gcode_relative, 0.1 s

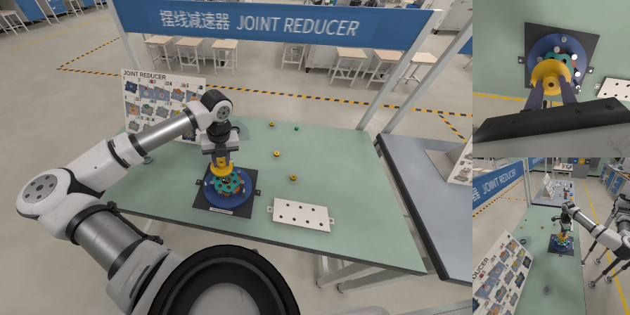R 648 -20 948, 1 1 -100, 2 -100 -1, 30. Base. Head -9 49. Camera 247 -12 1426, 65 -10 -75, -15 -99 0

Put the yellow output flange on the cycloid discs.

G91 G1 X-3.0 Y-4.1 Z-7.1 A-0.1 B0.3 C-0.6 S0.0
